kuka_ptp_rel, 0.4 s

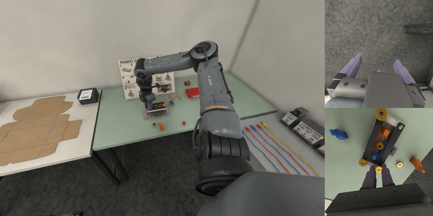R joints 5 110 -26 93 -69 19 35, 321 -655 890, 0 -1 -100, -82 57 0, 19. L joints 27 -12 -37 83 18 -113 22, 488 -49 775, 0 0 -100, 0 -100 0, 94. Torso joints 310. Base. Head -84 44. Camera 169 -82 1448, 8 -72 -69, -99 -10 0

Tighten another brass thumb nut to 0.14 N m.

R: PTP_REL {A1 0.55, A2 -0.47, A3 0.19, A4 -0.19, A5 -0.84, A6 -0.19, A7 49.09}
R: GRIP(0.0)
L: PTP_REL {A1 0.09, A2 0.00, A3 0.03, A4 0.04, A5 -0.02, A6 -0.11, A7 -0.01}
SET_torso({t1 -0.8})
